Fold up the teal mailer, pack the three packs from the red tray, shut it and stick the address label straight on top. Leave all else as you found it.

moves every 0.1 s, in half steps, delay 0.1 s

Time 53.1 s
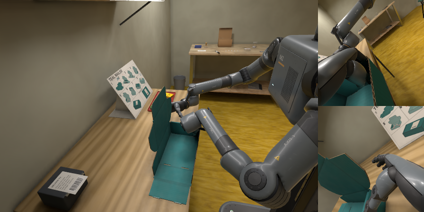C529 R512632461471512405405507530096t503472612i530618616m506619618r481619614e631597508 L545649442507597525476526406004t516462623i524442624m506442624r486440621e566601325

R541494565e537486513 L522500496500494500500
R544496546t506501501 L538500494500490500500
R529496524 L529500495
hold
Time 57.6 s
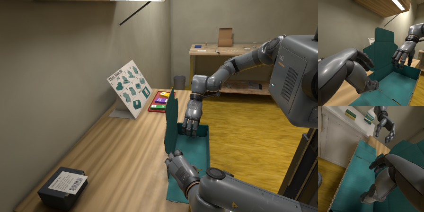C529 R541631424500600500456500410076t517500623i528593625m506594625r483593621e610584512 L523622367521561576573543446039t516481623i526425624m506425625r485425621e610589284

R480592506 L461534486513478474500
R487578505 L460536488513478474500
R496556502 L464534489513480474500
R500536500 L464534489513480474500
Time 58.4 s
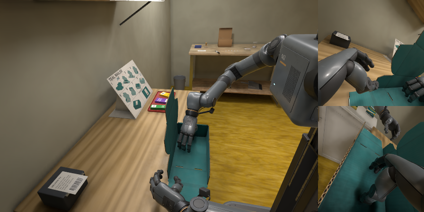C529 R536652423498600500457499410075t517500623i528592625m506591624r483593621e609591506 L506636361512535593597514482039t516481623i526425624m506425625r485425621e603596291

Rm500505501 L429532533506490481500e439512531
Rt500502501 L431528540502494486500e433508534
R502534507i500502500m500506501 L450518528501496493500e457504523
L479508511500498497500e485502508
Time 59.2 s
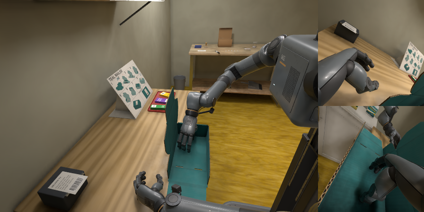C529 R536652423498600500457499410075t517500624i528592625m506591624r483593621e609591506 L490642369509528596600500490039t516481623i526425624m506425625r485425621e589599298

L493504502
Ri500502500m500509501 L490506502
Ri500502500 L489508500
Rm500509502
Rm500510502
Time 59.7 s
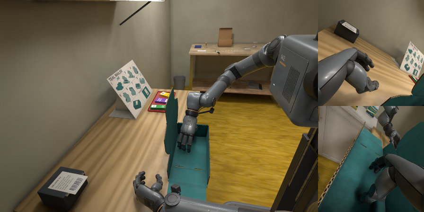C529 R536652424498600500457499410075t517500623i528593625m506591624r483593621e609591506 L490643369509528596600500490039t516481623i526425624m506425625r485425621e589600299

hold
Rt499502501i500502500
Ri500499500m500511502 L506504520
Rt499503501 L528504553499502499500
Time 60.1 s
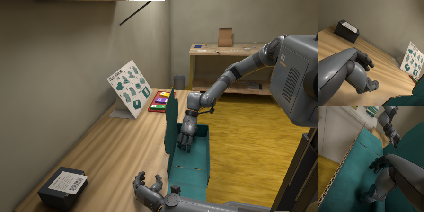C529 R536652423498600500457499410076t517500624i528595625m506591624r483593621e609591506 L490643369509528596600500490039t516481623i526425624m506425625r485425621e588600299

Rm500513501 L542504561
L543504542500502500500
Rt500503500m500514501 L545504519
Rt499500500i500499500m500508501 L551504509e539492476
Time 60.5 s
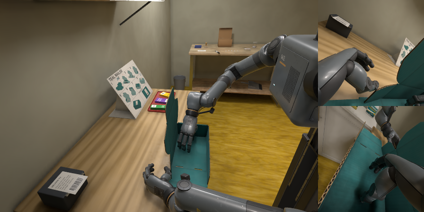C529 R536652424498600500457499410075t517501624i528593625m506592624r483593621e609591506 L499643379511528595599500489039t516481623i526425624m506425625r485425621e593600297

Rt500505500i500496500m500502500 L554504512501502499500t501501501e536488476
Rt500510501i500493501m500499501 L548506522501504499500e525494488
Rm500499501 L534506537500508500500
Rt500508501i500496501m500500501 L523504551500510500500
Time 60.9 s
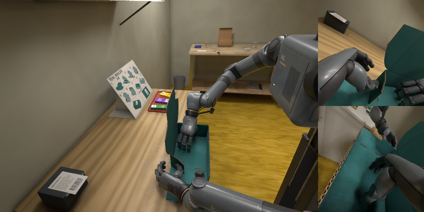C529 R536652423498600500457499410075t517499624i528592625m506590624r483593621e609591506 L511643382512528595599500487038t517480624i526425624m506425625r485425621e600598293

Rt500506500i500498500m500501500 L511502559500510497500t500503500
L497502560500508497500
L481502556
Rt500505501i500499501m500502501 L469504548500502500500
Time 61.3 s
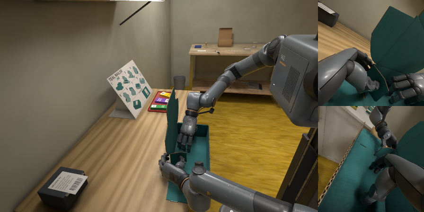C529 R536652423498600499457499410075t517499623i528592625m506590624r483593621e609591506 L514643393518527594598500481040t517482624i526425624m506425625r485425621e596599295

L472502534
Rt500504501 L484502515
Ri500500499 L501504490t500499500
Rt500503500m500502500 L520504461
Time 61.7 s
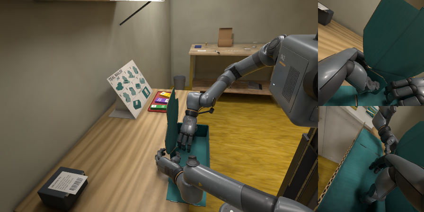C529 R536652423498600499457499410075t517499624i528592625m506590624r483593621e609591506 L510643400519527594598500480042t517483624i526425624m506425625r485425621e590600299

L520504440500496500500t500498500
Ri500500501 L507502430500494500500t500498500e541490473
Ri500500501 L504502433500496500500
L516500436
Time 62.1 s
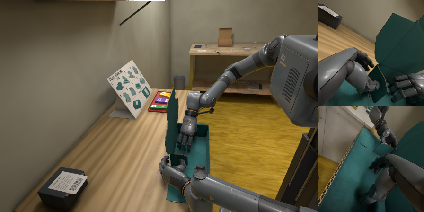C529 R536653423498600500457499410076t517499623i528592624m506590624r483593621e609591506 L514643387516528595599500483040t517482624i526425624m506425625r485425621e599599294

Rt500503501m500502501 L533498435499500501500
L549494429497500503500
L560494422497500503500
Rt500502500 L562494421497502503500e577468476
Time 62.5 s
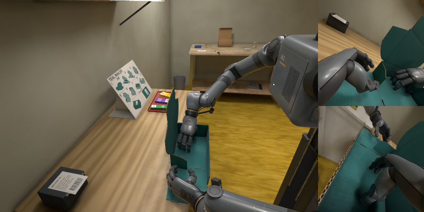C529 R536652423498600499457499410075t517499624i528592625m506590624r483593621e609591506 L523642372515530594599502484040t517482624i526425624m506425625r485425621e611595288

L546494439
L519498471
hold
hold
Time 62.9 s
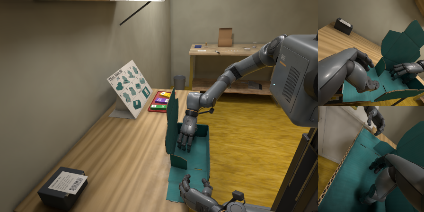C529 R536652423498600499457499410075t517499623i528592625m506590624r483593621e609591506 L532640361515531594598503483040t517482624i526425624m506425625r485425621e623590285

hold
hold
L539506493501498499500
L584510485501496496500
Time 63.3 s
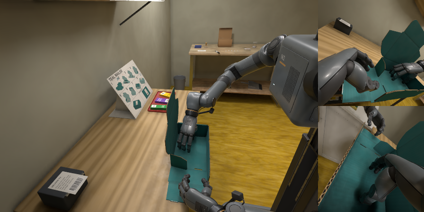C529 R536652423498600499457498410076t517499623i528592625m506590624r483593621e609591506 L532640361515531594598503483040t517481624i526425624m506425625r485425621e623590285

L605512483503494494500e598470503
L600508486504494496500e590470509
L572508498503496497500
L543506512
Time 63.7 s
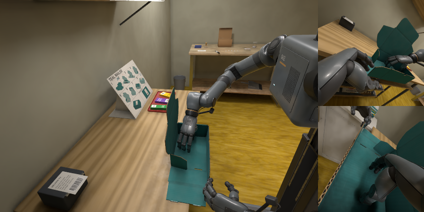C529 R536652423498600499457498410076t517499623i528592625m506590624r483593621e609591506 L555642358512528595599501487040t517481624i526425624m506425625r485425621e642585286

L517506538501500499500
L502506557
L478504553
L458504540
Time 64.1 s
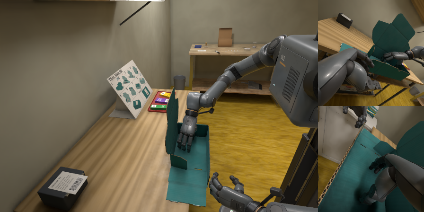C529 R536652423498600499457498410076t517499623i528592625m506590624r483593621e609591506 L559643367512528595599500488040t517481624i526425624m506425625r485425621e646584288

L446504538
L445502542499504499500e433518490
L458502551499508499500m500499500e430514490
L476502562500510500500e437512494
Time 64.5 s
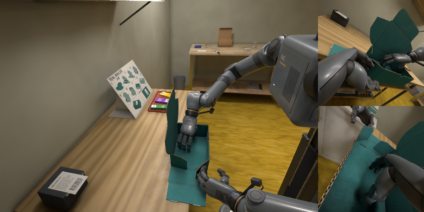C529 R536652423498600499457498410076t517499623i528592625m506590624r483593621e609591506 L549643375514528595599500486039t517481624i526426624m506426624r485425621e635589287

L500502565500510500500i500499501
L517502559499508499500
L532502545i500499501
L537502531
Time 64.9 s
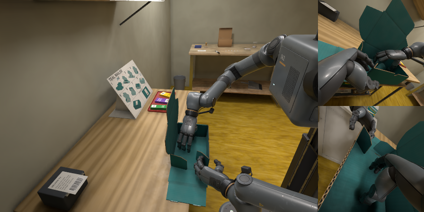C529 R536652423498600499457498410076t517499623i528592625m506590624r483593621e609591506 L551643387520528594598500479040t517481624i526425625m506425625r485425621e625591286

L525502517
L502502504m500501500
L477502487i500502499
L453502468r500502499
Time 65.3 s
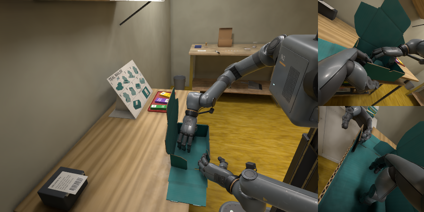C529 R536652423498600499457498410076t517499623i528592625m506590624r483593621e609591506 L555643390520528594598500480041t517481624i526424625m506424625r485423621e626591286

L450502445500496500500m500502500
L463504434500494500500e520494499
L480504454m500499500
L489502485m500499500r500500501
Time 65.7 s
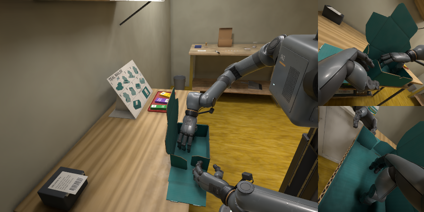C529 R536652423498600499457498410076t517499623i528592625m506590624r483593621e609591506 L547643378517528594598500482039t517481624i526426624m506426625r485425620e627590286

L494502500
hold
hold
hold
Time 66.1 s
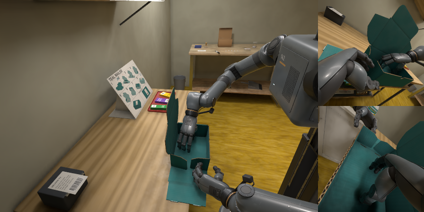C529 R536652423498600499457498410076t517499623i528592625m506590624r483593621e609591506 L547643378517528594598500482040t517481624i526426624m506425625r485425621e628590286

L512498484499482499500t500501500i500499500m500499500r500499500
L530496465496466499500t500502500i500497500m500498500r500497500
L539498460494462500500
L538500464494462500500t500502500m500498500
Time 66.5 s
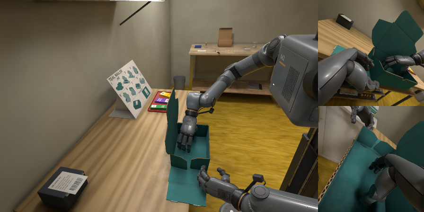C529 R536652423498600499457498410076t517499623i528592625m506590624r483593621e609591506 L551642373502530595600500498042t517482624i526424624m506424625r485423621e637587286

L537506469494462497500t500502500i500499500
L536512473494462497500t500503500i500498500m500498500r500498500
L533520479493464499500t500502500
L529528483491464498500t500502500i500498500m500498500r500498500
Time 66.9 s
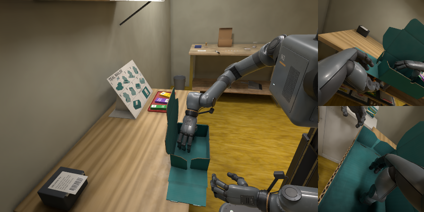C529 R536652423498600499457498410076t517499623i528592625m506590624r483593621e609591506 L559643366476534591597500526047t517485624i526422624m506421625r485422621e659582295

L517544494494464497500t500502500i500498500r500498500
L504560504499466499500t500502500i500498500m500498500r500498500e550538620
L493570513501468499500t500502500i500498500m500498500r500498500e529548630
L484570518500470497500t500502500i500498500m500498500r500498500
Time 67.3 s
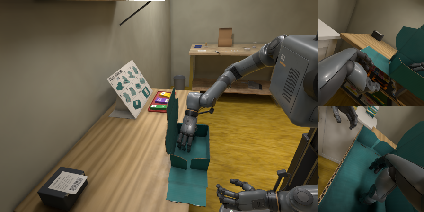C529 R536652423498600499457498410076t517499623i528592625m506590624r483593621e609591506 L562654364453537580586500550051t517487624i527420624m506419625r484419621e675586317

L468550523499478499500t500503500i500498500m500498500r500498500
L457524523i500498500m500498500r500498500
L454506517t500502500i500498500m500498500r500498500
L458492510497504497500t500502500i500498500m500498500r500498500
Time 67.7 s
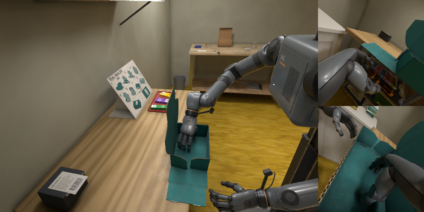C529 R536652423498600499457499410076t517499623i528592625m506591624r483593621e609591506 L556662368443537573579500561055t517489624i527418624m506417625r484417621e674595336

L473470500496516496500
L487456491494528495500
L494458483496534496500i500499500
L491466481499538499500i500498500
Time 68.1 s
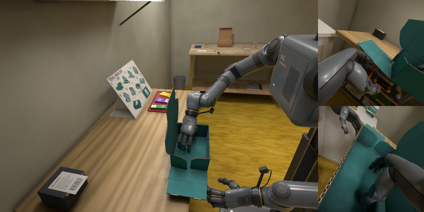C529 R536652423498600499457499410076t517499623i528592625m506590624r483593621e609591506 L552655368455541579587500549058t516491624i527417624m506416625r484416621e665594312

L487472482501540501500
L487474485504540501500
L485476486506538500500i500498500
L484476485508538500500e446480461
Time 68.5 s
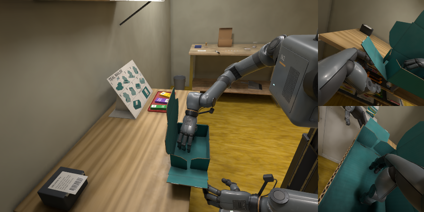C529 R536652423498600499457498410076t517499623i528592625m506590624r483593621e609591506 L552649364480540590597500522059t516491624i527416625m506416625r484416621e650585290

L480474487511536500500
L477476490513536501500
L470478494514536499500
L460478496514534499500
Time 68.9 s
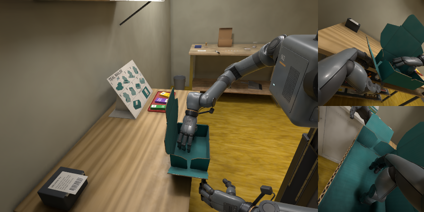C529 R536652423498600499457498410076t517499623i528592625m506590624r483593621e609591506 L550644362502533594600499498060t516491624i527415625m506416625r484416621e640582284

L442484501515530498500e437542510
L423490510515524495500
L406494522511514491500i500499501
L396494530505506488500
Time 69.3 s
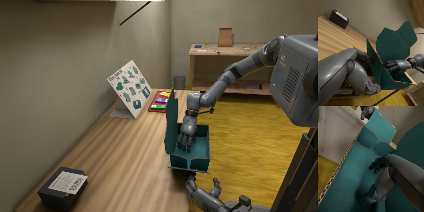C529 R536652423498600499457498410076t517499623i528592625m506590624r483593621e609591506 L537639362525521595597499475060t516491624i527415625m506416625r484416621e625590285

L394494538501502487500
L397494541498498487500e406506517
L420490540500498489500
L448486539502498489500i500500499
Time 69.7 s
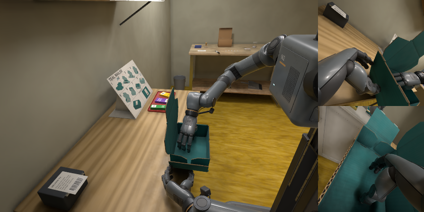C529 R536652423498600499457498410076t517499623i528592625m506590624r483593621e609591506 L516637370528517594596490473060t516491624i527415626m506416625r484416621e605595289

L477476549509502487500
L497468560514502488500
L508474562514500491500t501499500
L514484562514498494500t502499500
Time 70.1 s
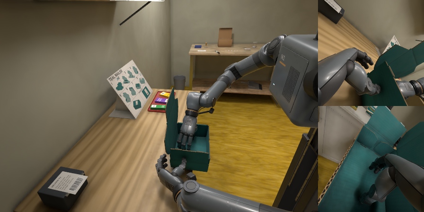C529 R536652423498600499457498410076t517499623i528592625m506590624r483593621e609591506 L513631381531507595594485471060t516492624i527415625m506416625r484416621e597595292

L515494555511494497500e507516510
L515504546507490498500
L513516536506488500500
L513528533504486501500
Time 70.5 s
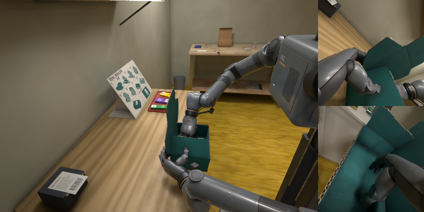C529 R536652423498600499457498410076t517499623i528592625m506590624r483593621e609591506 L516629390527500596595485474060t517491624i527415625m506415625r484414621e598599294

L508534527503490503500
L504534517500494506500
L497530506493494510500t498500500
L492524500488496510500t497500500r500502499
